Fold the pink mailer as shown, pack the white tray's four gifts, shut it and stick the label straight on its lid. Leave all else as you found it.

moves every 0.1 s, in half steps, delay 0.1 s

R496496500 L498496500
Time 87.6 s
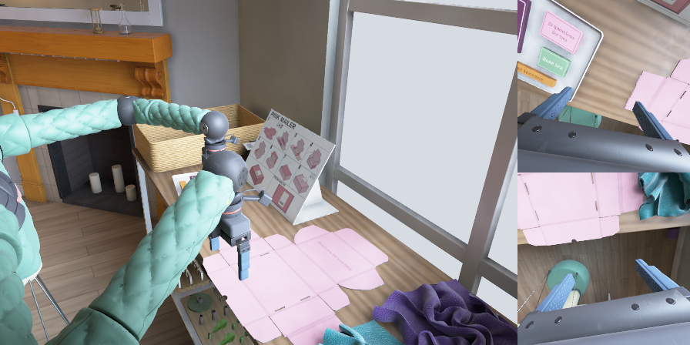C526 R481651430500600500557500418110e417634329 L463673557500600500557500418110e369632641

R498494500 L498494500
R498486500e506486504 L498486500e508494493
R498474500e506472504 L496474500e506482494
R496462500e506462504 L496462500e506470494
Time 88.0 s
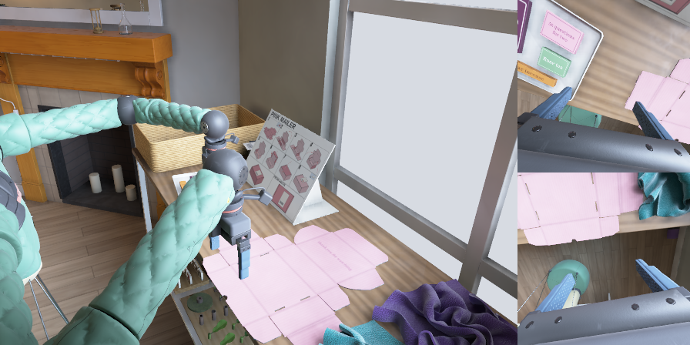C526 R481649430500600500557500418110e417634329 L463671557500600500557500418110e369632640

R496454500e506458504 L496454500e508466493
R496452502e508460505 L498452502e507466491
R498452502e508458505 L498454502e507466491
R498450500e506452504 L498454500e507462491
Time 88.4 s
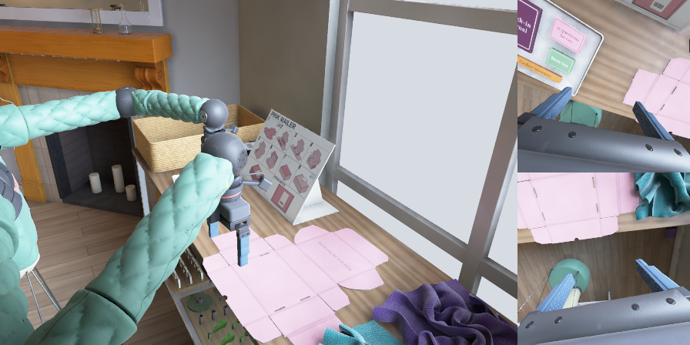C526 R481640430500600500557500418110e417627329 L463662557500600500557500418110e369624640

R496450500e506448504 L496450500e508458493
R496458500e506454504 L496456500e505462492
R496458500e506456504 L498458500e508464493
R498460500e506458504 L498462500e507468491
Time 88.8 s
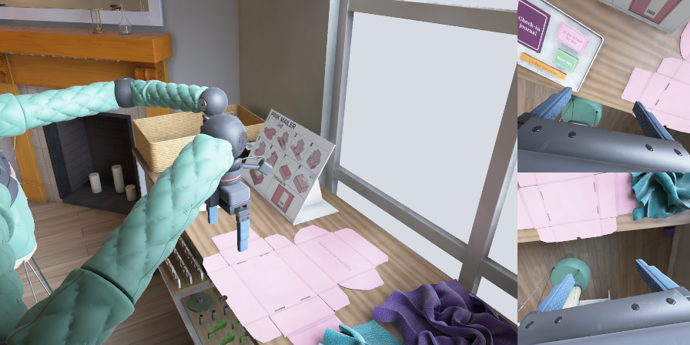C526 R481631430500600500557500418110e417618329 L463654557500600500557500418110e369615641

R498462500e506462504 L498462500e507470491
R498458502e506460504 L496460500e508468493
R496456500e506456504 L496458500e508466493
R496462500e506460504 L496462500e505470492
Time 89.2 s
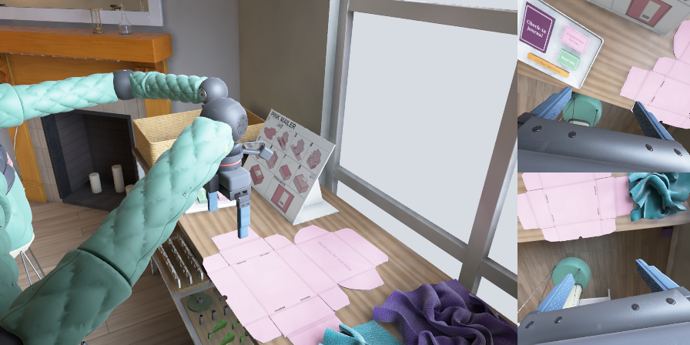C526 R481624430500600500557500418110e417610329 L463646557500600500557500418110e369607640

R496460500e506458504 L498460500e507468491
R498452502e506452504 L498454500e507460491
R496450500e506448504 L496450500e507456491
R496448500e506448504 L496448500e508456493
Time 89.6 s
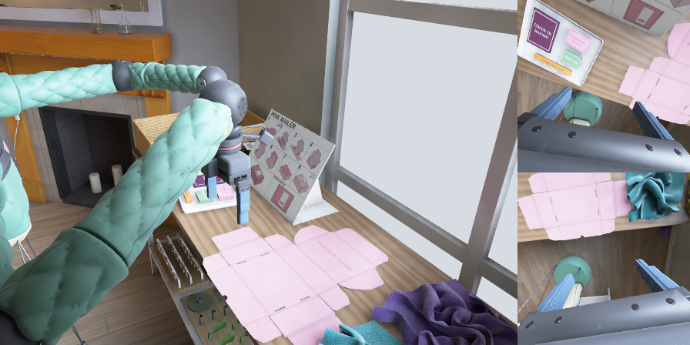C526 R481615430500600500557500418110e417602329 L463637557500600500557500418110e369599640

R496452500e506450504 L496452502e507462491
R496452500e506450504 L498454502e507462491
R498450500e506448504 L498452500e507458491
R496452500e506448504 L498452500e509456491
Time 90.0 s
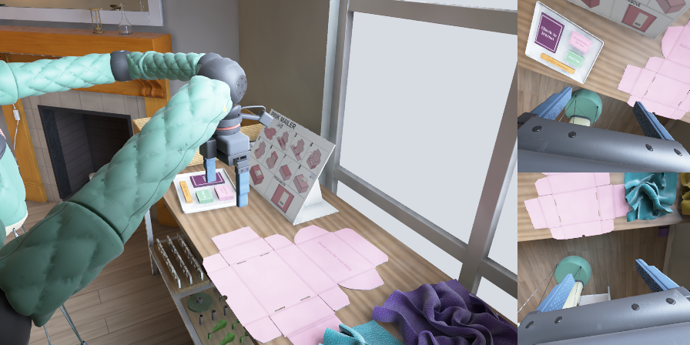C526 R481605430500600500557500418110e417592329 L463628557500600500557500418110e369590641

R496458500e506454504 L496458500e507464491
R496466502e504458504 L496466500e507470491
R498476502e506468504 L496478500e509478491
Le506492494
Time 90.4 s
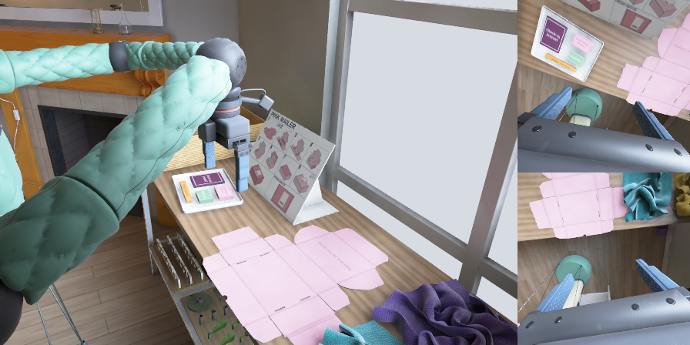C526 R481598430500600500557500418110e417583329 L463620557500600500557500418110e369581641

R496496500e506494504 Le507504491
hold
hold
hold
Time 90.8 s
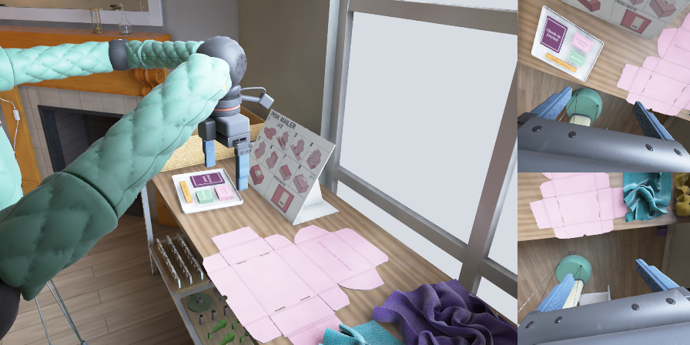C526 R481598430500600500557500418110e417582329 L463620557500600500557500418110e369580641

hold
B500497500
B501493499
B502487498
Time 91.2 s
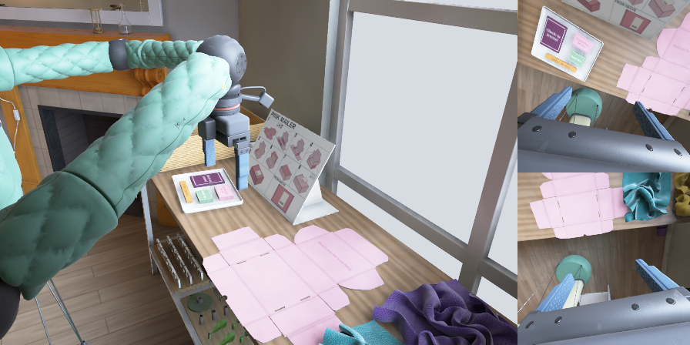C526 R481597430500600500557500418110e417582329 L464620557500600500557500418110e369579640

B503482498
B503477498
B504473497
B505468496
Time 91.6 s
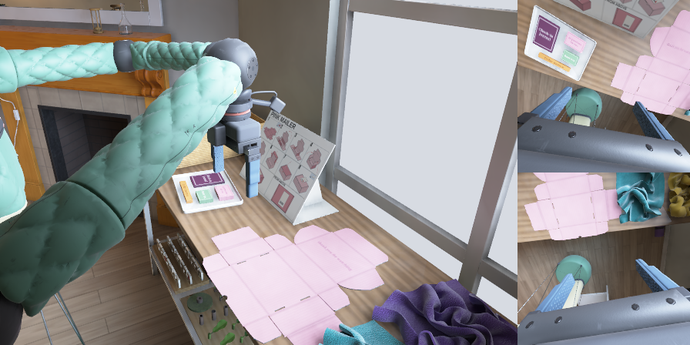C526 R487598422500600500556500417110e421582323 L470620549500600500556500417110e375579634

B505465495
B506461495
B506457495
B507454494
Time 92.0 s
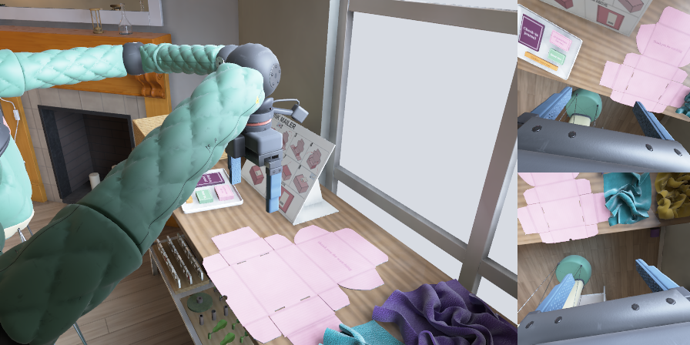C526 R496598409500600500555500417110e428582311 L481620536500600500555500417110e387579623

B507452494
B507451494
B507451494
B507450493
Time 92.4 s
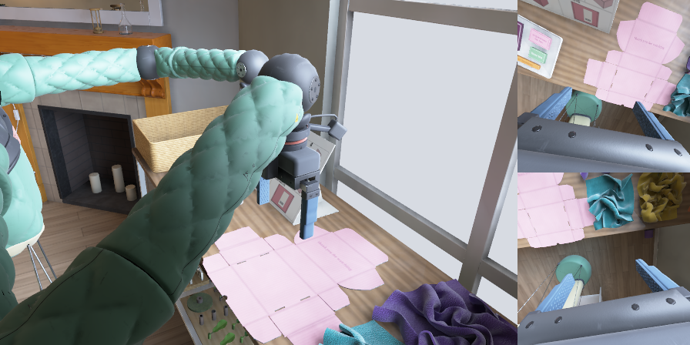C526 R509598390500600500554500416110e439582294 L496620518500600500554500416110e403579607

B507449494
B507450494
B507451494
B507454494
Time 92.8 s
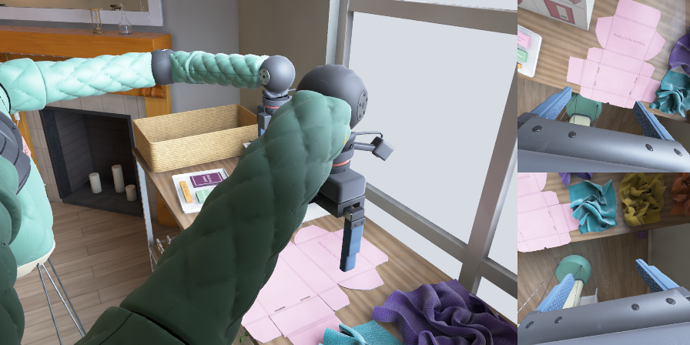C526 R521598371500600500552500415110e450582276 L510620499500600500552500415110e419579590

B507455494
B506458495
B505461495
B505464496
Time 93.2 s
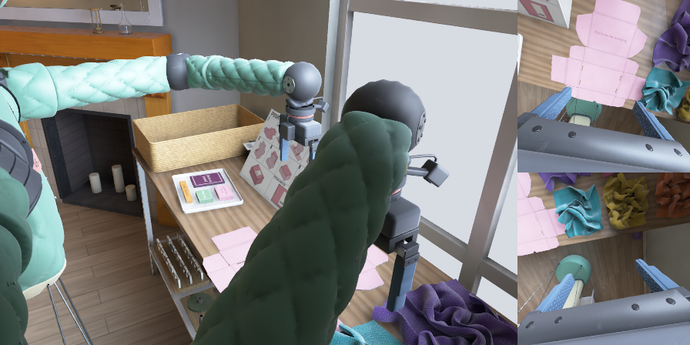C526 R532598354500600500551500414110e459582260 L523620482500600500551500414110e433579574

B505468496
B504473497
B503477497
B503482498
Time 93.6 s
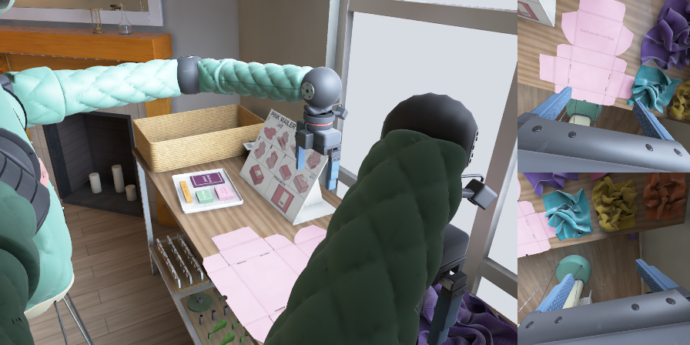C526 R539598342500600500550500413110e466582248 L532620470500600500550500413110e444579562

B502487498
B501493499
hold
hold
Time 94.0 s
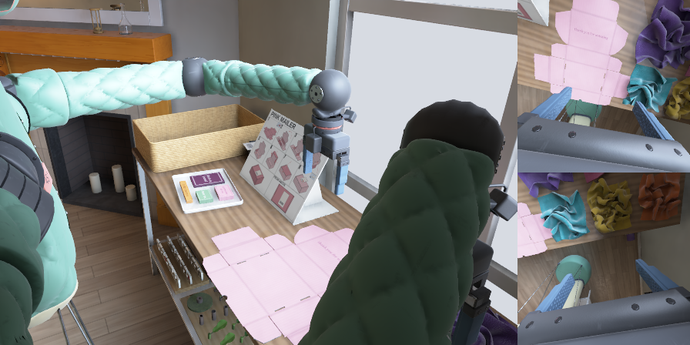C526 R542598338500600500550500413110e469581243 L535620466500600500550500413110e448579558

hold
hold
hold
E505501
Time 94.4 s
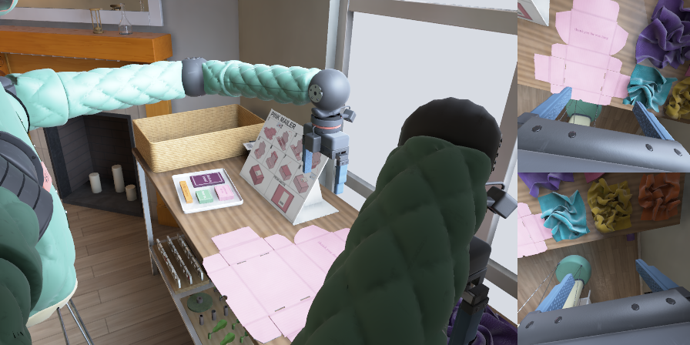C526 R542598338500600500550500413110e469582242 L535620466500600500550500413110e448579557

E526507
E559515
E592523
E614528
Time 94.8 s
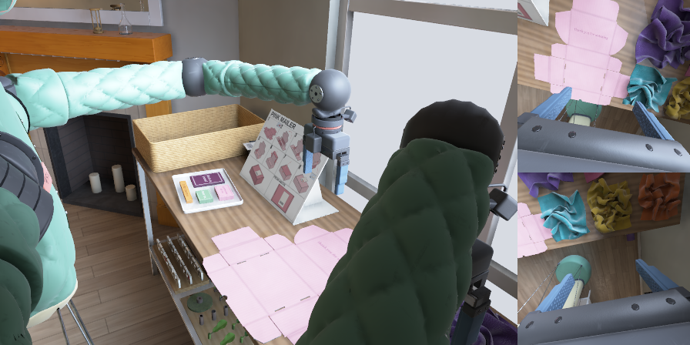C526 R542598338500600500550500413110e469582242 L535620466500600500550500413110e448579557

E617529
E599524
E565516
hold
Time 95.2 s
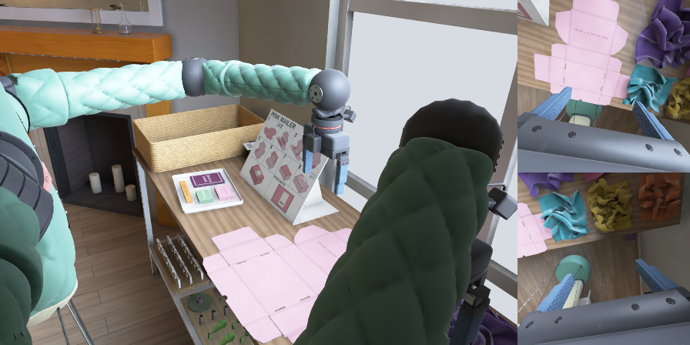C526 R542598338500600500550500413110e469582242 L535620466500600500550500413110e448579557

hold
hold
hold
hold
hold
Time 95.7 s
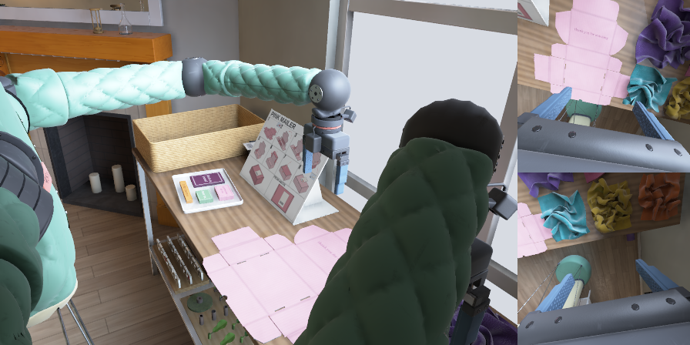C526 R542598338500600500550500413110e469582242 L535620466500600500550500413110e448579557

R500508530500494500500 L486506513500506500500
R505522565500486500500 L476518523500514500500
R511536600500480500500 L471526532500518500500
R515546621500474500500 L470528534500520500500
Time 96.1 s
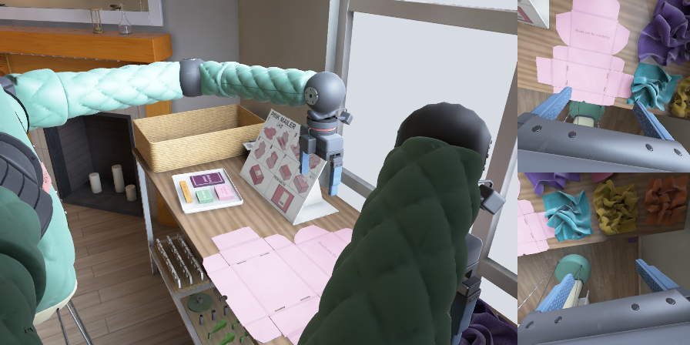C526 R543601346500600500555500416110e473579245 L532623469500600500544500410110e446581560

R516552632500472500500e594414566 L462534540500522500500e492516510
R515550630500472500500 L457540545500526500500
R517554642503470499500 L451540546498528499500
R518556652500468500500 L450540552498530499500
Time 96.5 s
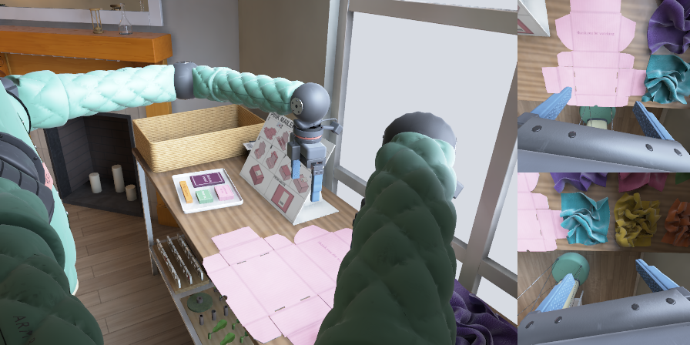C526 R546612371499600500570501428110e489567255 L525631477500600501528501404110e439584567

R515556641500470500500e606414623 L450546552500530500500
R516552632503470499500e597446622 L452544549500530500500
R517554631503470499500e595460630 L452542545500530500500
R517554631502470501500e592470643 L453544547500530500500
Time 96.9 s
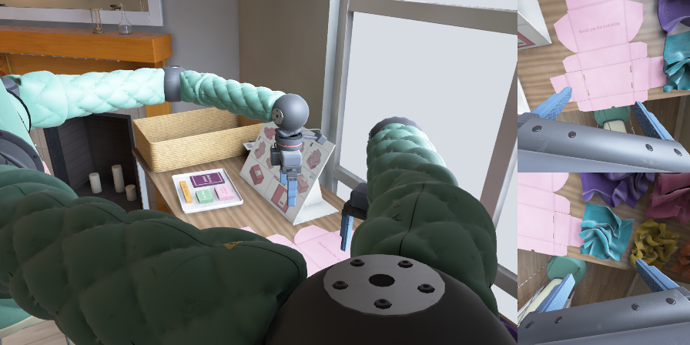C526 R550624400499600499583501445110e509547278 L515640487500600500506500400110e427589576

R517552631502472501500e583482642 L455542548500528500500
R518552633503472499500e576490647 L452542549500528500500
R515550634503472499500e570502651 L452544549500530500500
R515552634503472499500e562500660 L451544551500530500500
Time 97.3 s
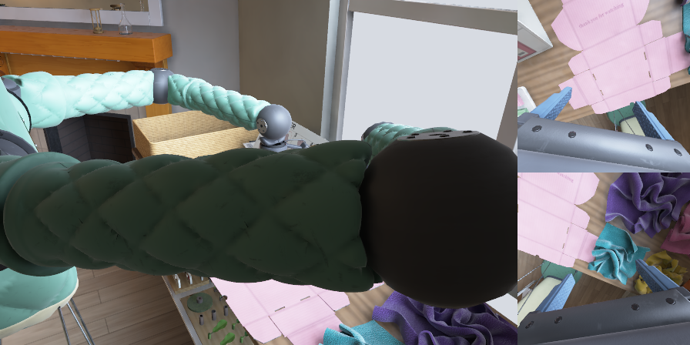C526 R554636427498600499593502463110e525541306 L506650497500600500485500401110e415593583

R516552632502472501500e551488668 L454542550500530500500
R517552635500470500500e540476684 L452544549500530500500
R517550631501472498500e525474686 L452544549500530500500
R512536598503478499500e513482645 L454540545500528500500
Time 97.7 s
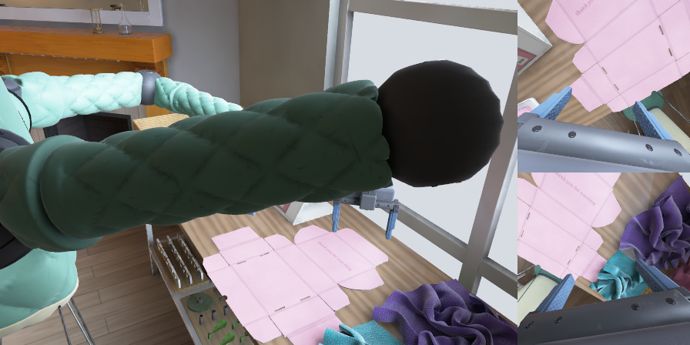C526 R557647454497600499598503483110e534537338 L496660507500600500464500407110e403596589

R504512546 L471522527500516500500
L487506507
R499496493
hold
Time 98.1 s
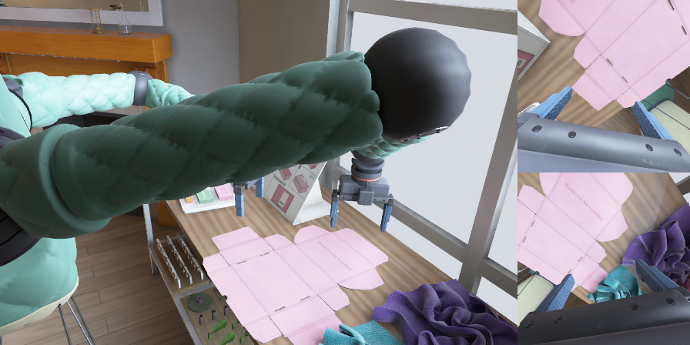C526 R558651464497600499599503489110e535533355 L491664513500600500455500411110e395597593

hold
L499498502500500500500
R496496503
hold
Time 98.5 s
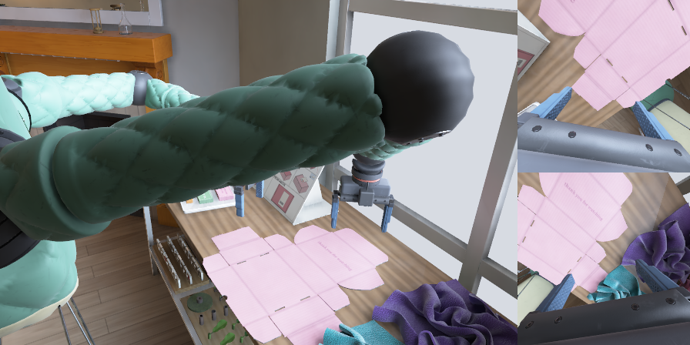C526 R559651464497600500599503489110e535533355 L492664513500600500455500411110e394597593

hold
hold
R499496497
hold
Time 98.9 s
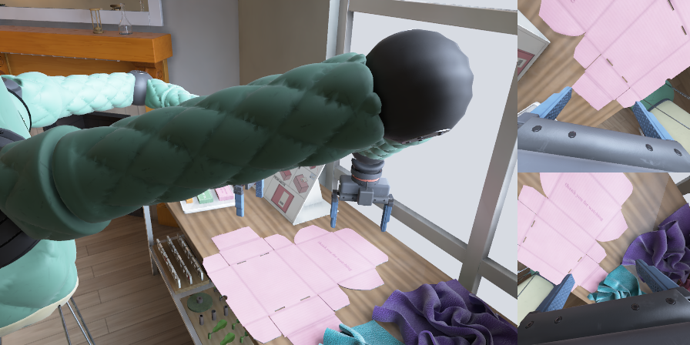C526 R558651464497600500599503489110e535533355 L491664512500600500455500411110e394597593

hold
R499496497
R501492494
R505490487499502497500
R508486482499504497500
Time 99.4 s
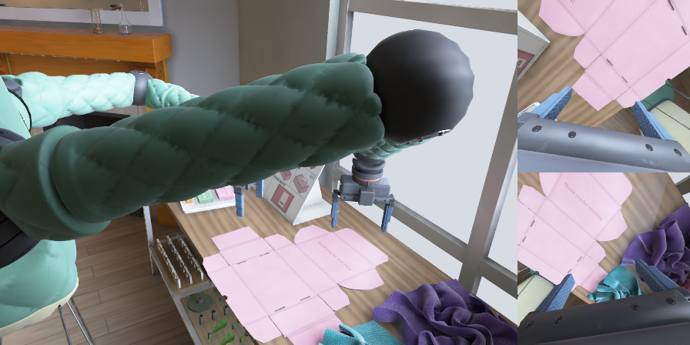C526 R559650463497600500599503489110e535533355 L492664513500600500455500411110e395597593

R510484478497504498500
R512482475497506498500
R514478471497506496500
R518474464497506496500
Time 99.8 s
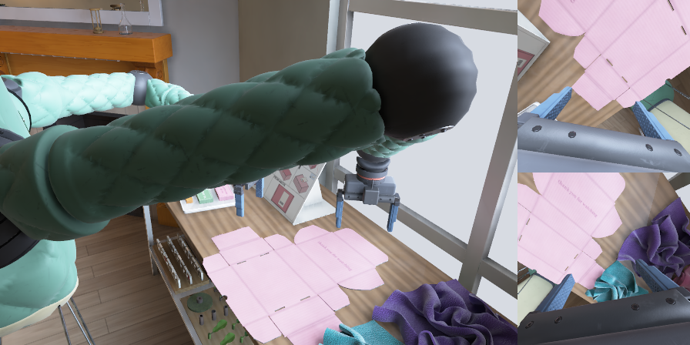C526 R561648459499600498599501486110e534530352 L492664512500600500455500411110e395597593

R520470461497508496500
R520470456497508496500
R522466453497510496500
R523466446495510497500e490486481
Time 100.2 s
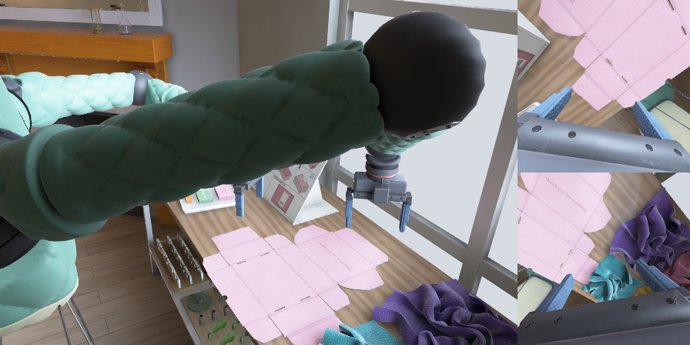C526 R566642452502600497598498481110e532527345 L492664512500600500455500411110e395597593

R523462442496512495500
R521460441496512495500
R523456435496514495500
R521456429496514495500 L498498499
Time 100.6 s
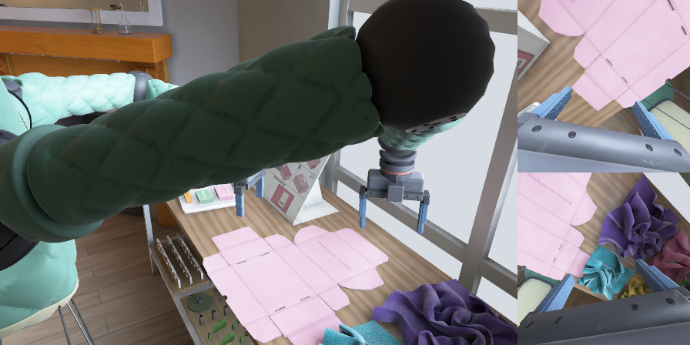C526 R571635440504600494596494473110e528522337 L492664512500600500455500411110e395598593

R519456428497514496500
R517456427497514498500e483484465
R516456422495516497500
R512452420496518495500
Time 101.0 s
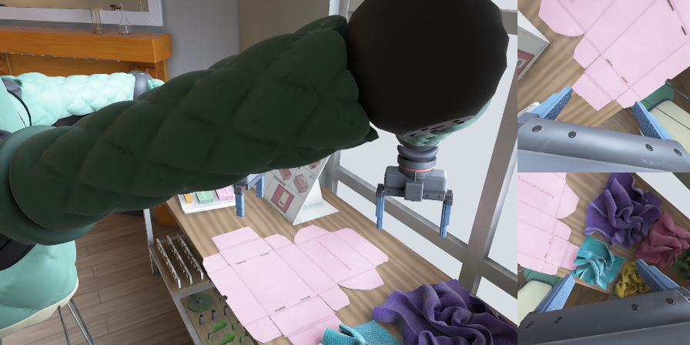C526 R576627425506599491593492464110e523518325 L492664512500600500455500411110e395598593

R509454418497518496500
R508454415497518498500
R504458415497518498500e476492457
R501460416498518499500e474494456
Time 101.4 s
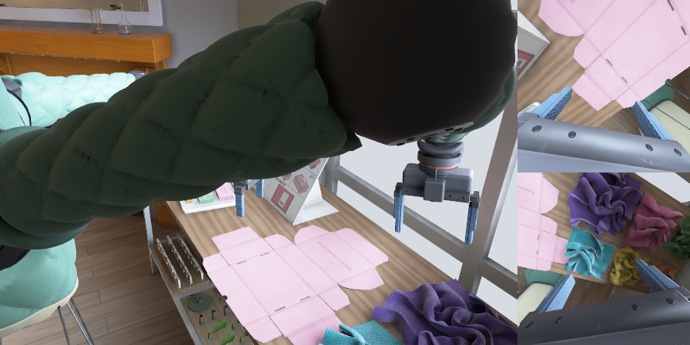C526 R579618408506599488587489452110e516515311 L492664512500600500455500411110e395598592

R496460416498518499500e472498452
R494462416498518499500e471502450
R491466417498518499500e472504452
R488470418500518500500e472508452
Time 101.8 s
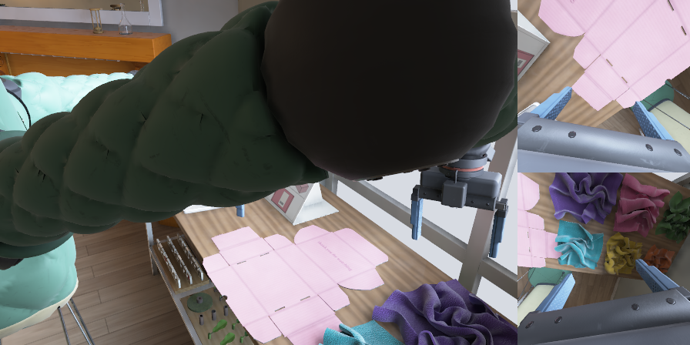C526 R579610390506599487580488441110e508514297 L492664512500600500455500411110e395598592

R486472419500516500500e470512451
R485474423500512500500e471514454
R485478428502512501500e471516457
R484484429502510501500e471518457
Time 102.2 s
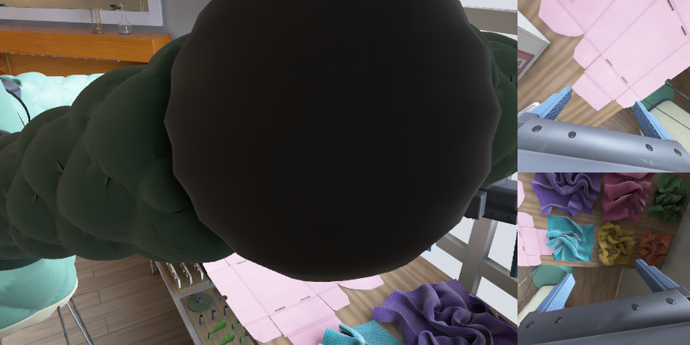C526 R577605373505599487573488433110e499517283 L492664512500600500455500411110e395598593

R484488434503506499500e472518459
R485490437503504499500e473520462
R485492441504502500500e475524463
R484498446504500500500e479526468
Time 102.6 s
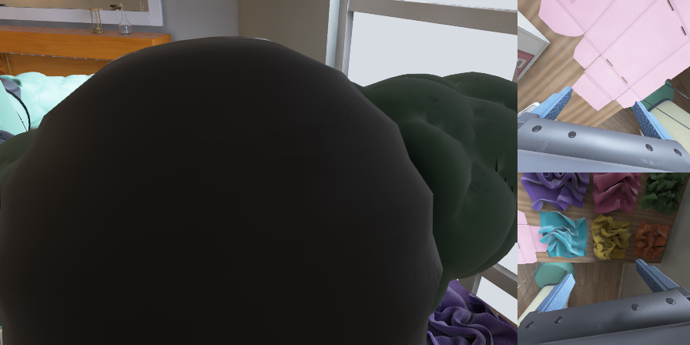C526 R575603359504599490569490429110e491523270 L492664512500600500455500411110e395598593

R484500450504500500500e480526470
R484504455504498500500e482530471
R483506461504498500500e484530475
R483508465506496501500e486532476
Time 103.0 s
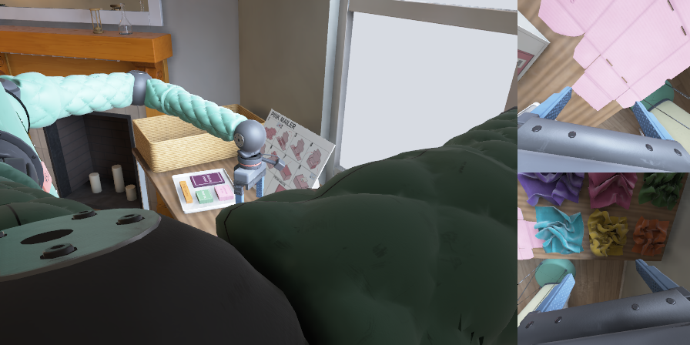C526 R573604349504600494570493429110e484531261 L492664512500600500455500411110e394598593

R482510467505496503500
R482512471503496502500
R482516474503496502500
R482516479503496502500
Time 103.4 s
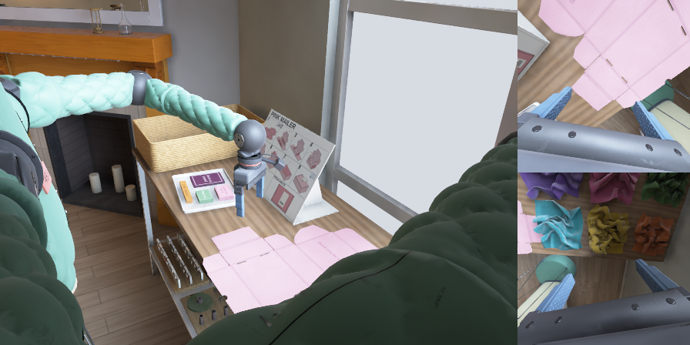C526 R570607342502600498572497430110e479540253 L492664512500600500455500411110e394598593

R482518483503494502500e498542487
R481516489503494502500e501550489
R482518495503492504500e506560490
R483518497503492504500e511570492
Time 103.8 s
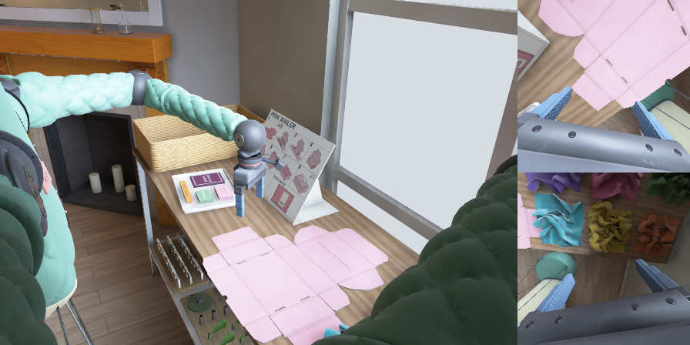C526 R567611339501600501574500433110e476548249 L492664512500600500455500411110e394598593

R485520503503492504500e516580495
R486518508502492501500e521586500
R488518514502490501500e522594501
R490516517502490501500e525594505
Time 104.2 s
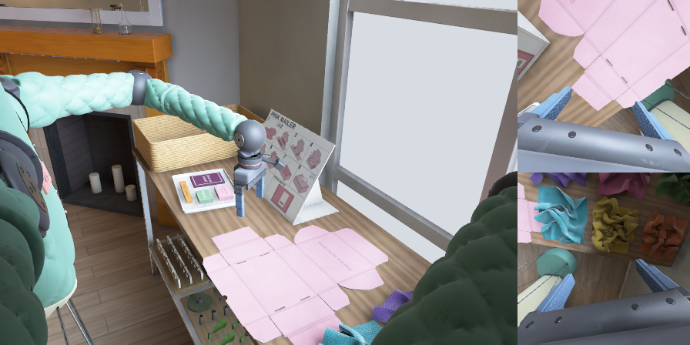C526 R565616339499600503578503437110e476557248 L492664512500600500455500411110e394598593

R490514522502490501500e531590510
R491512525502488501500
R492510527502488501500
R493510528502488501500
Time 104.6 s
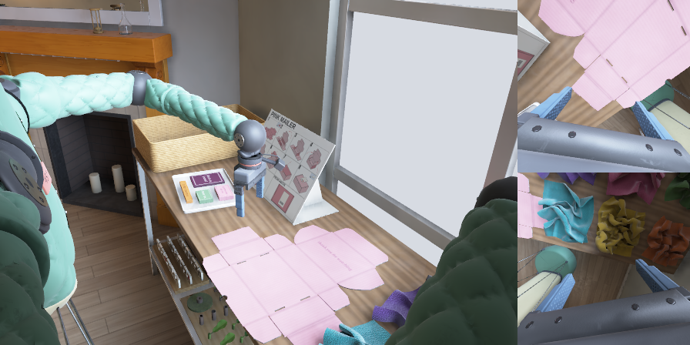C526 R564619344497600504583504444110e479568248 L492664512500600500455500411110e394598593

R491508532502488501500e536576522
R493504533500488500500e535566524
R494502536500488500500e537558528
R494502536500488500500
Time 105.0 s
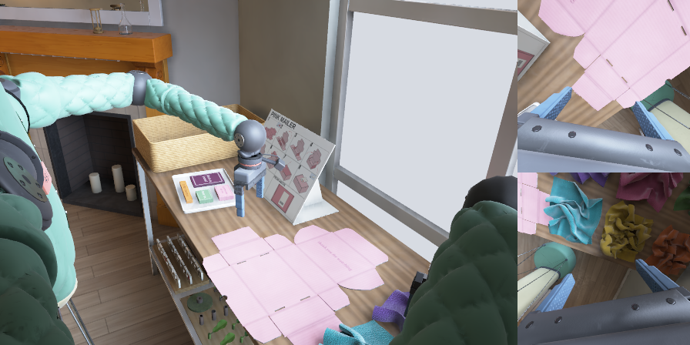C526 R563622350496600505587505451110e483578251 L492664512500600500455500411110e394598593

R495500534500488500500
R496498537500488500500e537548532
R496496537501488498500e535536531
R497494535499490497500e534532530
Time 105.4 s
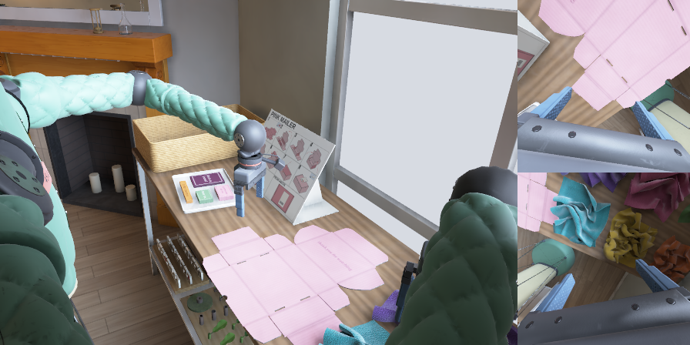C526 R563623357495600504591506459110e489586255 L492664512500600500455500411110e394598593

R495494534498490499500e536534534
R495494534498490499500e534532533
R496492532499490497500e533526532
R496492532499490497500e531526531
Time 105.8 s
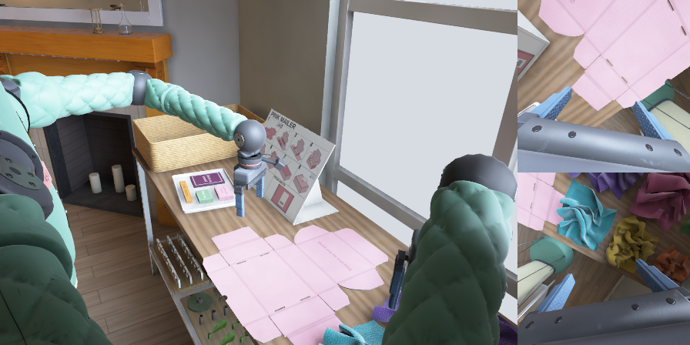C526 R563622364496600503594505466110e494590260 L492664512500600500455500411110e394598593

R495490529499490497500e529526530
R496490528498490499500e529522530
R495490525498492499500e529514530
R495490525499492497500
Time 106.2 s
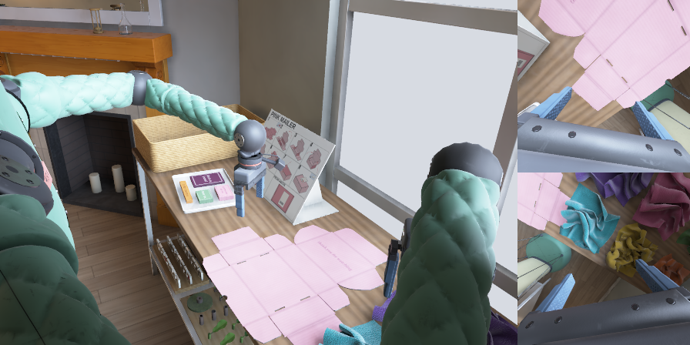C526 R562621370497600502596503473110e498593264 L492664512500600500455500411110e395598593

R496490523499494497500
R496490520499494497500
R495492518498494499500e521510523
R496492516498496499500e521506523
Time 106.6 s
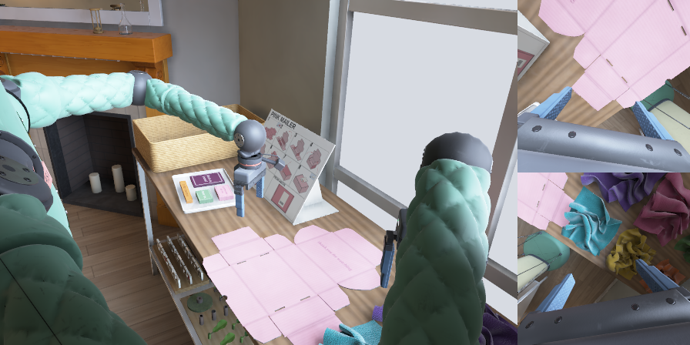C526 R562620375499600501597501478110e501594268 L492664512500600500455500411110e394598593

R497492514498496499500
R496492511
R495494509499498497500
R496494507501498498500
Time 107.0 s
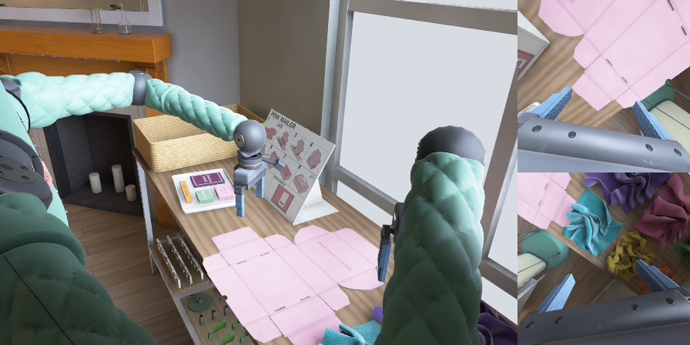C526 R562619378499600500598501481110e504594270 L492664512500600500455500411110e395598593

hold
hold
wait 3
R495494502
hold
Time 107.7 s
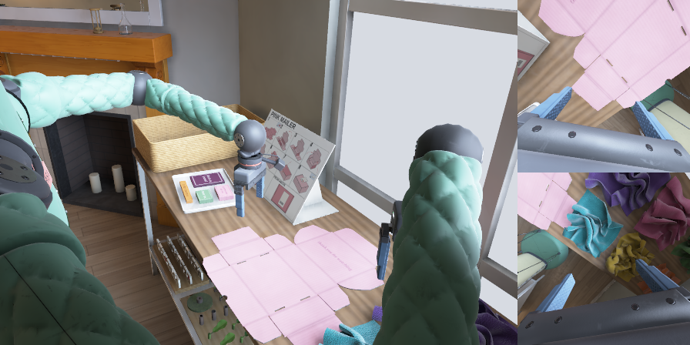C526 R562619379500600500598500481110e504594270 L492664512500600500455500411110e395598593

hold
hold
R500508530498496499500 L492502507500504500500
R500522562498492499500 L487508511500508500500
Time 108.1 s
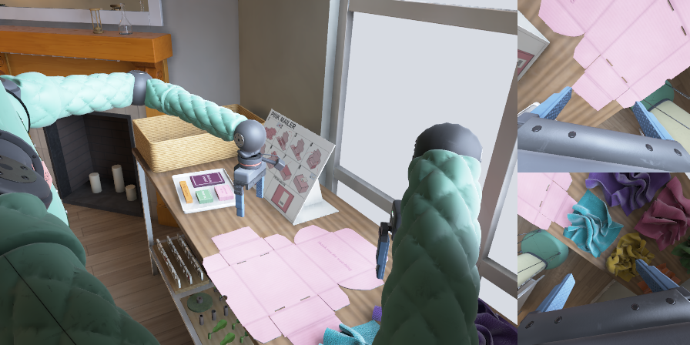C526 R561618379500600500598500482110e504594270 L492664512500600500455500411110e395598593

R502538599499488502500 L486512517500508500500
R505544619499486502500e568542600 L487512516500508500500
R502550632500484500500e569532607 L485510515500508500500
R502548632501484498500e563534613 L483510514500510500500
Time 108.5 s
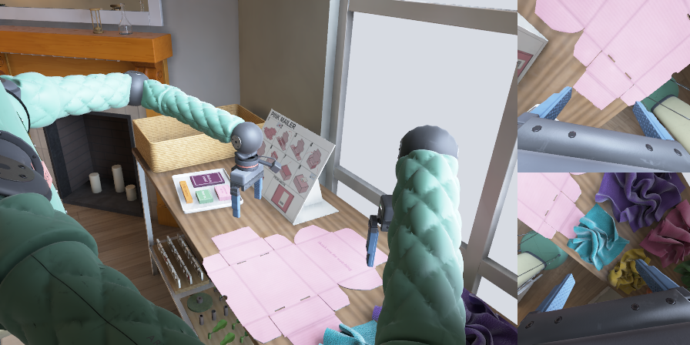C526 R563627400499600499600501490110e514603285 L489667515499600500449500414110e391598594

R502550629500484500500 L481514517501512498500
R503548627500484500500e553530619 L480518519501514498500
R502550632500484500500e551514618 L478522520500514500500
R504548633500486500500e546516624 L477524521500516500500
